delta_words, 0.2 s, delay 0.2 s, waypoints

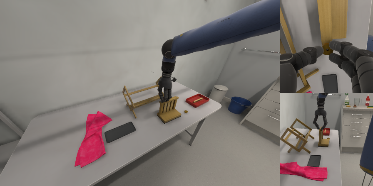R 169 410 569, -1 100 1, 31 1 -95, 11, tips 0 -18 175, 15 15 177, -15 17 177. Base. Camera 597, 0 54 84, 100 0 0

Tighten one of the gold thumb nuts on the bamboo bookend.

R right 1 down 2 cw 44 close 3t500502500i500499500m500501500 B500500500
